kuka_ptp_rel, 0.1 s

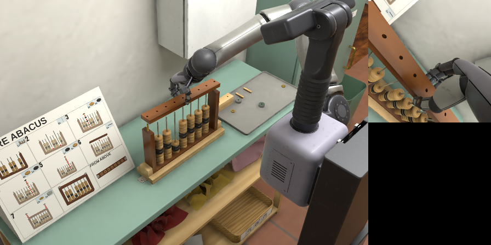R joints 141 20 57 112 -85 -62 84, 463 21 242, -4 -6 -100, 100 1 -4, 35, tips 12 14 104, 18 61 105, 4 62 106, -11 62 102. Torso joints 721. Base. Camera -312 753 1086, 54 -52 -66, -69 -72 0

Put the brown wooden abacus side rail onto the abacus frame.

PTP_REL {A1 0.20, A2 -1.68, A3 -0.09, A4 -0.83, A5 0.56, A6 -1.39, A7 -0.40}
GRIP(20.0)
